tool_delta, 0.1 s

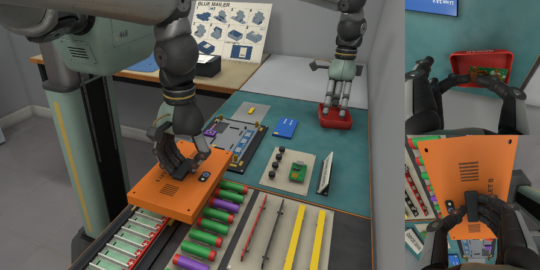R -43 372 521, 1 100 0, -91 1 41, 18, tips 0 -19 145, 23 17 146, 0 17 146, -23 17 146. L 412 409 883, -6 99 -11, 37 13 92, 8, tips 0 15 129, 23 -78 145, 0 -11 130, -23 -77 145. Base. Camera 467, -1 50 86, 100 1 0

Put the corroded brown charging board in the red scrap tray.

R500500500500500500485t500518493i500488495m500490497r500487495 L487507506501497484492t500492495i500500500m500513492r500499500 B500500500
